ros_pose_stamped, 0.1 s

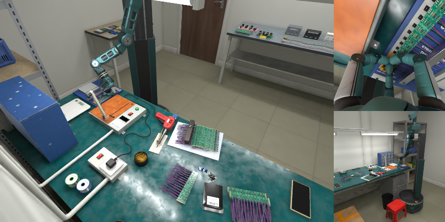R 253 -271 767, -3 4 -100, -73 -68 0, 2, tips 0 -9 136, 8 5 136, -8 5 137. Base. Camera 1396 -67 1560, -74 14 -66, 19 98 0
pose: {position: {x: 0.2532, y: -0.2712, z: 0.7668}, orientation: {x: -0.917, y: 0.397, z: 0.023, w: 0.012}}
gripper: {position: 0.0021}
thumb: {thumb_x: 0.0000, thumb_y: -0.0092, thumb_z: 0.1364}
index: {index_x: 0.0078, index_y: 0.0045, index_z: 0.1362}
middle: {middle_x: -0.0085, middle_y: 0.0049, middle_z: 0.1367}
base: {forward: 0.0000, left: 0.0000, turn_left: 0.000}

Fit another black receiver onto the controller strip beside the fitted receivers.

gripper: {position: 0.0020}
index: {index_x: 0.0078, index_y: 0.0050, index_z: 0.1362}
middle: {middle_x: -0.0095, middle_y: 0.0049, middle_z: 0.1367}
base: {forward: 0.0002, left: 0.0000, turn_left: 0.000}
